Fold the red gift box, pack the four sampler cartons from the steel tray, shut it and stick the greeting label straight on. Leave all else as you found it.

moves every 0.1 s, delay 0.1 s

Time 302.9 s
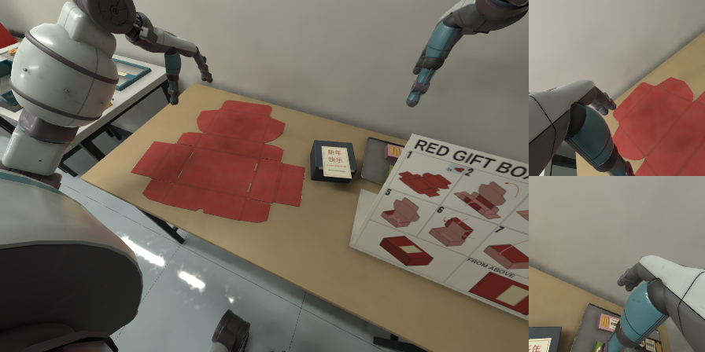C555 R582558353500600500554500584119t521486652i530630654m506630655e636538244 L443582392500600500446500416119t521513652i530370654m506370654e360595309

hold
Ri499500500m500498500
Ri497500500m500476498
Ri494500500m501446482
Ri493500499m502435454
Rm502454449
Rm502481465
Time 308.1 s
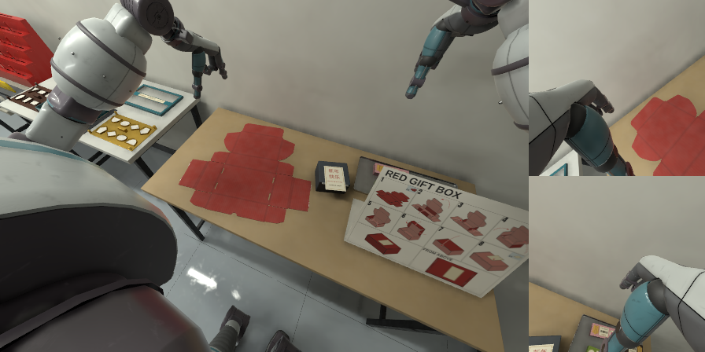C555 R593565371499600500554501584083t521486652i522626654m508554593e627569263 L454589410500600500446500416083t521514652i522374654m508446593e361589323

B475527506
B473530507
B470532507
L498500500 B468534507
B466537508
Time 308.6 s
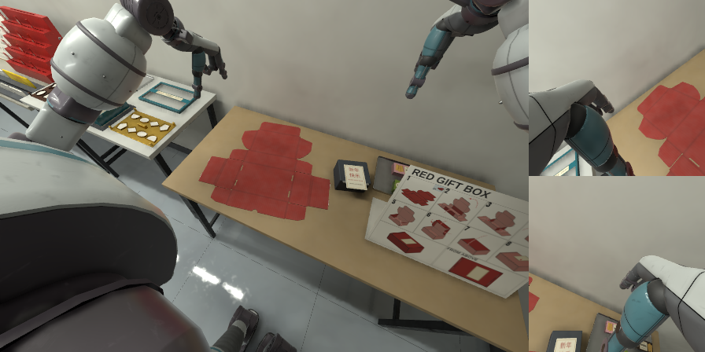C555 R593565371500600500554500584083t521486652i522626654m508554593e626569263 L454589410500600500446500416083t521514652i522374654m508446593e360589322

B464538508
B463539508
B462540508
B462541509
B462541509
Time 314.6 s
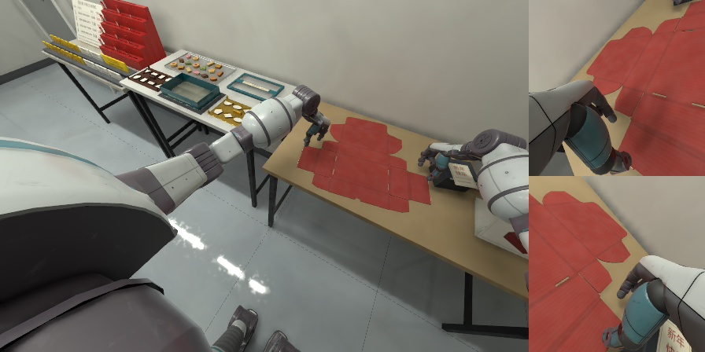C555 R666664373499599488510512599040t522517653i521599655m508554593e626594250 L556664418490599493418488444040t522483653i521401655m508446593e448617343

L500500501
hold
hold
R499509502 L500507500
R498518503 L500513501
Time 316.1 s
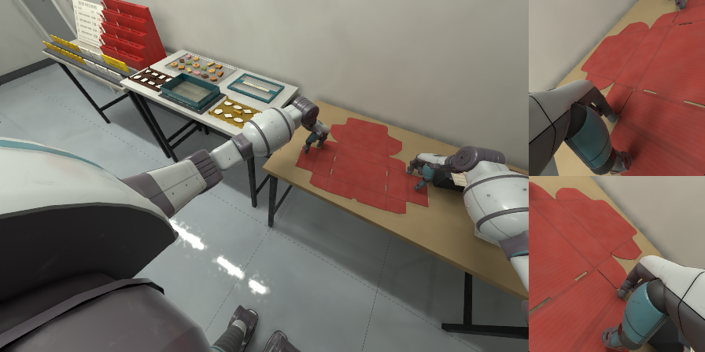C555 R656673366499599490514510599041t522516653i520602654m508554593e627603238 L557673414491599495417490445041t522483653i521399654m508446593e447621339

R471504467498505501500i502496500 L484505485498504502500i502504501
R470504467498505501500 L478505484498506502500
R470504468498505501500 L475505483498507502500i502505501
R470504469498505501500 L474506483498507502500
R470504469498505501500i500499501 L474506483498507502500i501506500
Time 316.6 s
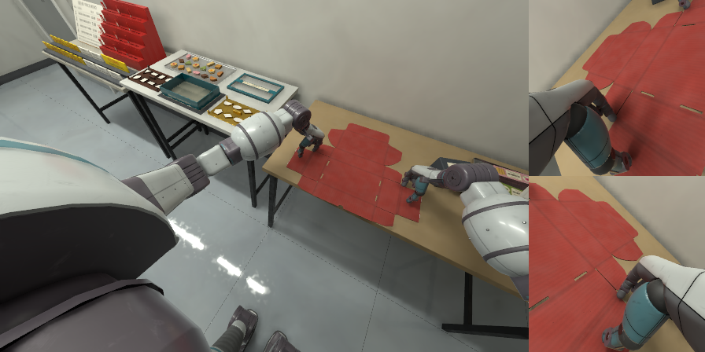C555 R640673349498599490524510597040t522516653i522598654m508554593e630608214 L547672406491599496413490452041t522484653i521398655m508446593e432623336

R470503468498505501500 L474506483498507502500
R470504469498505501500e502502473 L474506483498507502500i501506500
R472504471498504501500e501502476 L474506483498507502500
R476504475498503501500e500502480 L478506486498506503500
R481504480498503501500 L483506488498504503500i501505499
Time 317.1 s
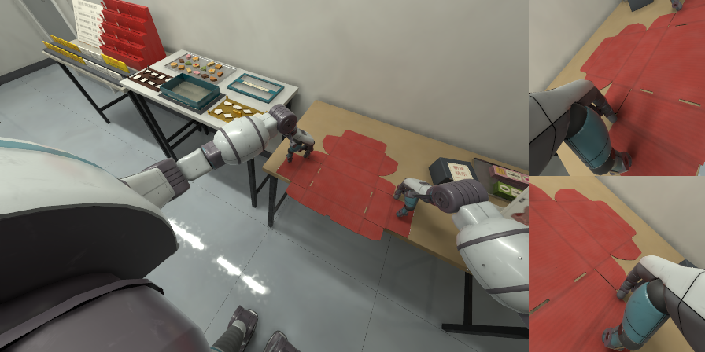C555 R627673336497600491531510595040t522516653i521599655m508554593e631610202 L536672399491600497408491461040t522484653i522400655m508446593e420623333

R490504488 L489506493
R496504495 L495505497498501502500
Ri500499500 L498505500
hold
R500503499 L499504500i500503501
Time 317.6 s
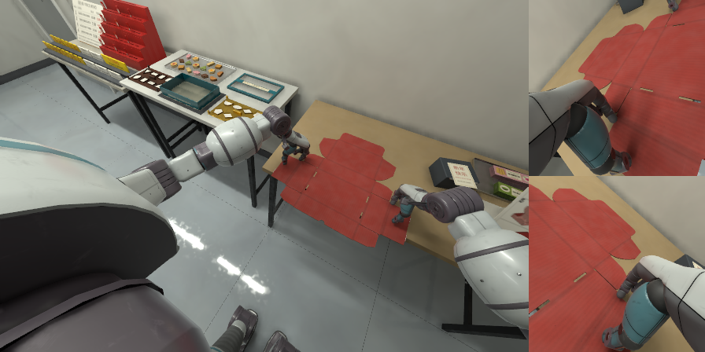C555 R622673331496599490534510594040t522516653i522600655m508554593e630610197 L531672396490599496407490465039t522484653i522402654m508446593e416623332

R499496500498497500500 L502498501500502502500i500502501
R499489501497493499500 L507492503500504501500
R497485501497488497500 L515487503500507499500
R495486500498484497500 L522486501500511496500i500498500
R492490497498481497500i500501500 L525489499500513495500i499497500
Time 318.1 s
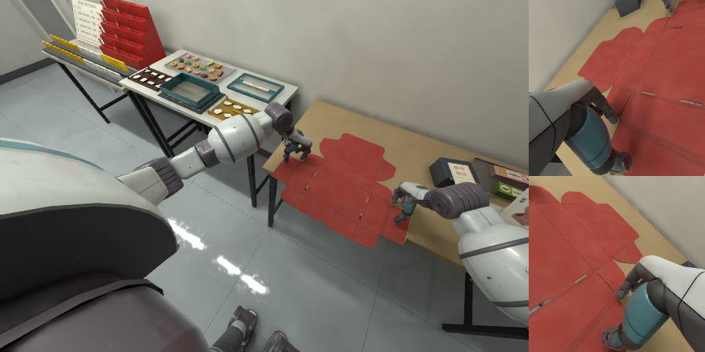C555 R621668331499599488525512596040t522516653i522599655m508554593e632608198 L534669396490599497405490470038t522484653i522404655m508446593e418621334

R492490497498481496500 L526490498501514496500
R491490497498481496500 L527490499501514496500
R489491496498482496500 L528493497500514496500i500499500
R488492495498482496500 L529495494499514497500
R485493493499482495500 L530495492498514498500
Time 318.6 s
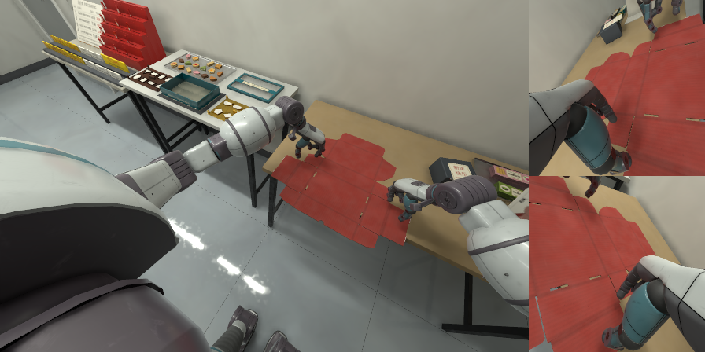C555 R617663329511598486494514599040t522516653i522599655m508554593e636602199 L548664395497600500400497494040t522483653i521401655m508446593e428620338

R479494490499482493500 L532497489497514499500
R471496487500483492500 L534499488497514500500
R460499482501485490500 L535500487497514500500
R453502478503486488500e498504492 L534501486497514500500
R449504475504487487500 L534500486497514501500
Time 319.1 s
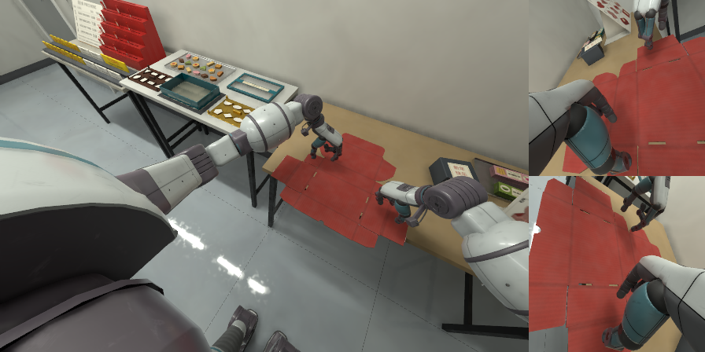C555 R603660323531595493465518592040t522516653i522599655m508554593e636601197 L566663389498600495402499522040t522483653i521401655m508446593e450617343

R449504475504487487500 L535500486497514501500
R449505475503487487500 L536502485497514501500
R449505475503487487500 L535506485497514501500
R449505475503487487500 L532513485496511501500
R450508476504487487500 L527521487496508502500
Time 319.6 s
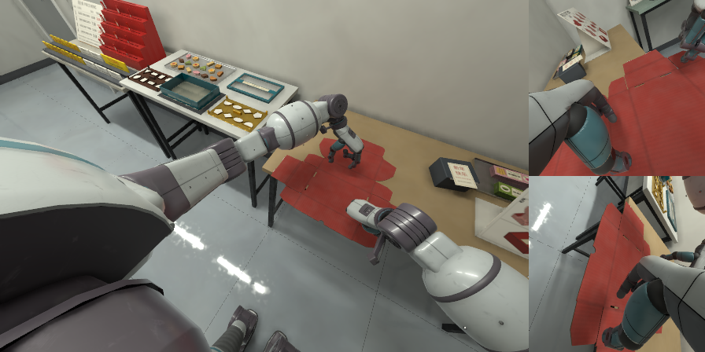C555 R580662312550586507450522584040t522516653i522599655m508554593e633607195 L582663382496600491410500543040t522483653i521401655m508446593e468613343

R454520479504488487500e482523501 L516524491498505502500
R461532484505489487500e480524499 L506519497
R472544490505491488500e479524496 L499517500
R482548497504493491500e481521494 L498517500
R498533510503495495500e491510502 L499513500
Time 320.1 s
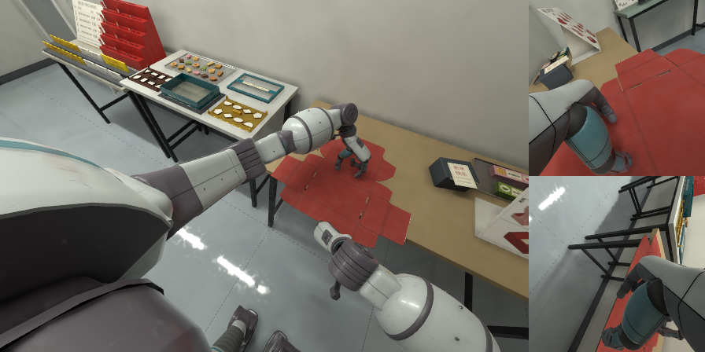C555 R560673304565572525440528575040t522516653i522599655m508554593e623619195 L589673378493599488414500551040t522484653i521401655m508446593e481611341

R512511522
R518485526500500501500
R515467521499501503500
R510454514499501504500 Lt499498500i499498500
R509449511500501504500e516480512
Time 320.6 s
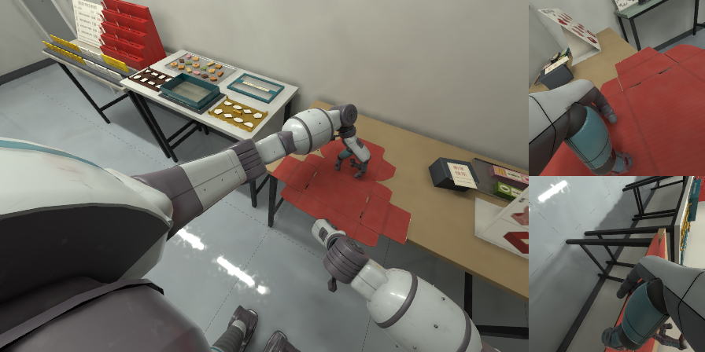C555 R563673313567569529439529573041t523515654i522599655m508554593e625618200 L590673379494599489414500550040t522484653i521402654m508446593e481611341

R511447514500501505500t498503499 Li500498500
R513448517500502506500i499500499 L499512500499500501500
R515450520499502506500t500501500
R517452524499502506500i498499499
R520455528499501506500 Lt499498501
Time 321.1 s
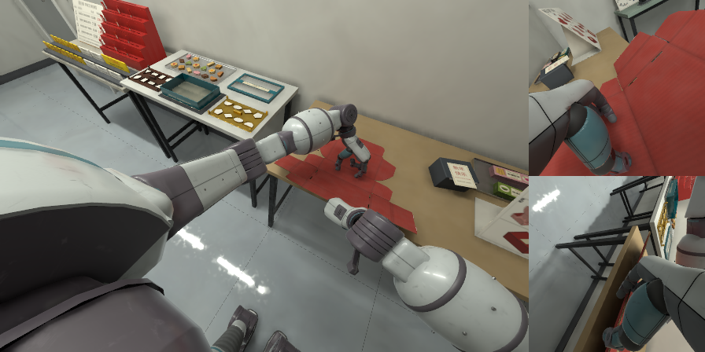C555 R568650319562574528438524574039t521517653i522599654m508554593e631609206 L590673379493599488414500550040t522484653i521401654m508446593e482611341

R522459531499501506500t500499500e513476520 Li500498501
R524463535500501505500e512477521
R524468535500502505500
R517479525500502505500
R510489513i500500501
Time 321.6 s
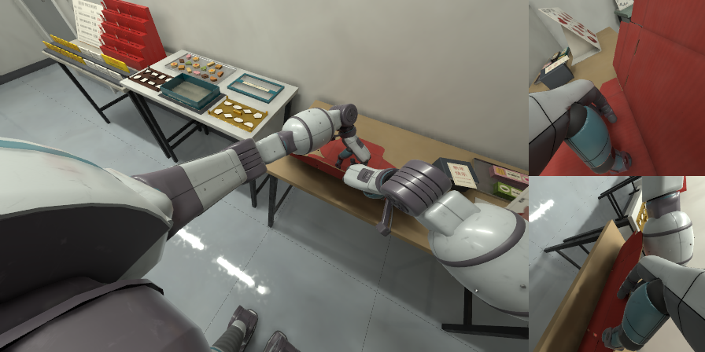C555 R578630333555579526437519575040t521516653i521599654m508554593e637598216 L590673379493599488414500550039t522483654i521401655m508446593e482611341

R505497505500501502500i500501501
hold
R502501502501501500500i499501500 L499513499t498499499i500497500
hold
hold
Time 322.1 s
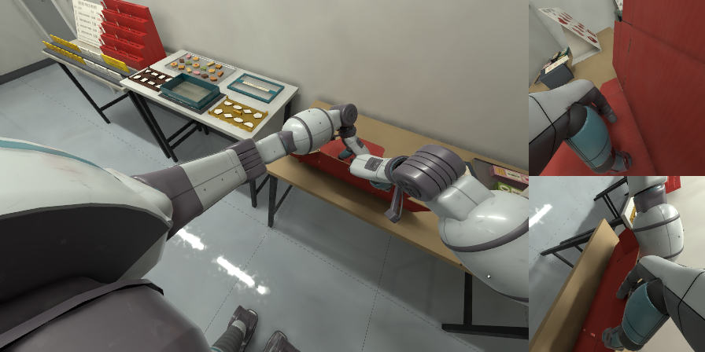C555 R580627336553581525438517576040t521516653i522599655m508554593e637597217 L590673379493599488413500550040t522483653i521401655m508446593e481611341

R490511484500502500500
R478521466500503501500
R472525454498505504500
R477517457496506508500 L499511499
R492493476496509511500 L499501499
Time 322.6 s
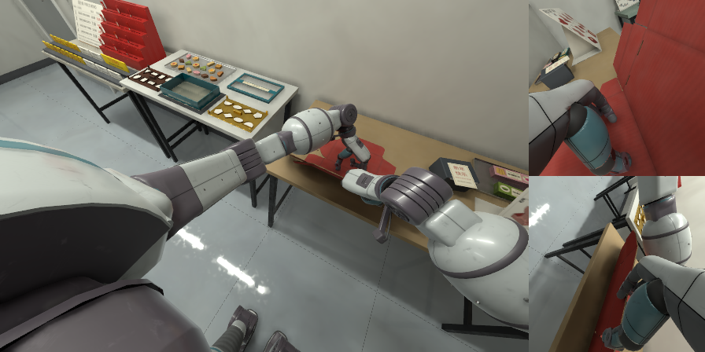C555 R571634322551583521441516579040t521516653i521599655m508554593e635603208 L590673379494599488413500550040t521484653i521401654m508446593e481611341

R508471499496511513500i500501499e507487503 L498490500500499501500
R523469522496512513500 L492479503503494499500
R531482535496513512500i501500500 L483473507505489498500t501501501i500501500
R535496541497513511500 L475478507506486497500i500502500e452509504
R537499543498512510500 L474478508506486497500t501501500e452508503
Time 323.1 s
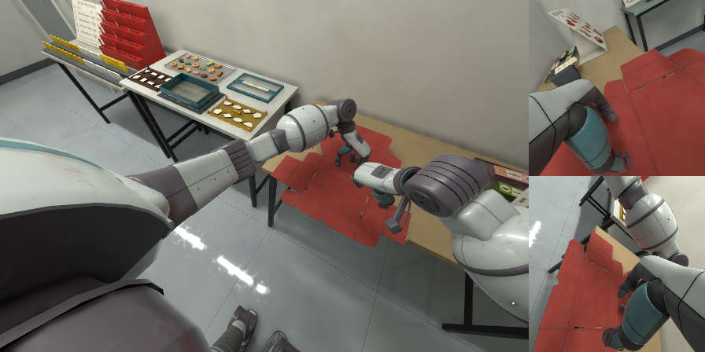C555 R576625324537593509453510588040t521516653i521600654m508554593e636599210 L586666380495600492410499543040t520483653i521399655m508446593e471613342

R539501543498511510500 L470480509506485498500
R539503543498511510500 L465486507504485498500
R539502543498512509500 L459490508502486499500
R538501543498512509500 L454494508501488499500
R536502543499512508500 L452498507500488500500
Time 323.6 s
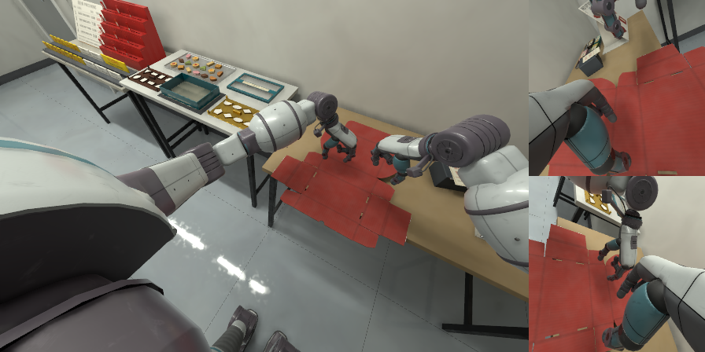C555 R597625347518598498472508596040t521516653i522600655m508554593e634598223 L568655385500600500401500516040t521483653i521400655m508446593e442617342

R535504544499512507500 L451500506499489500500
R532506546500513505500 L452500507499489500500
R530507547501514503500e488496534 L452500507499489500500
R527508548502514501500e487495535 L452500507500489501500
R527507548502515500500 L452500507500489501500
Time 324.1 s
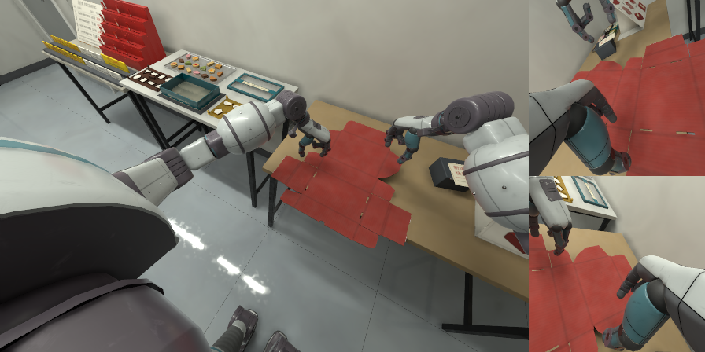C555 R612627368506600493491507599040t521516653i522599655m508554593e630597237 L546655388500600500400500498040t521484653i521400655m508446593e422618339

R527508548501515500500 L454506505500489500500
R527509548501515501500 L459514503499491500500
R527508548502514501500 L472528500499494500500
R527508548502514500500 L486539497
R528509548502515500500 L496540496
